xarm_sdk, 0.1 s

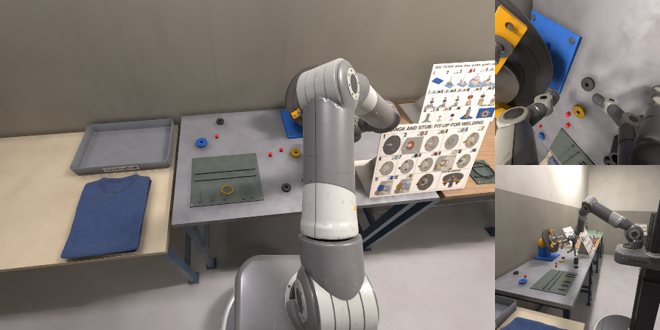R 698 -196 966, 46 31 -83, -73 -41 -55, 59, tips 0 -45 176, 30 125 157, 0 37 178, -30 122 160. Base. Head 0 54. Camera 13 156 1694, 59 0 -81, 0 -100 0
arm.set_servo_cartesian([697.5, -196.4, 966.2, -146.3, 1.9, -59.4])
arm.set_gripper_position(332)
arm.move_thumb(0.0, -45.3, 175.7)
arm.move_index(30.3, 124.5, 157.0)
arm.move_middle(0.0, 37.4, 178.0)
arm.move_ring(-30.3, 121.8, 159.6)
base.move(0.0, 0.0, 0.0)
head.move(-0.1, 53.9)

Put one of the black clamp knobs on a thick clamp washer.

arm.set_servo_cartesian([695.4, -195.2, 954.3, -152.9, 13.3, -72.7])
arm.set_gripper_position(299)
arm.move_thumb(0.0, -43.3, 175.7)
arm.move_index(30.3, 124.6, 156.9)
arm.move_middle(0.0, 34.2, 177.4)
arm.move_ring(-30.3, 124.3, 157.2)
base.move(-0.1, 0.0, 0.0)
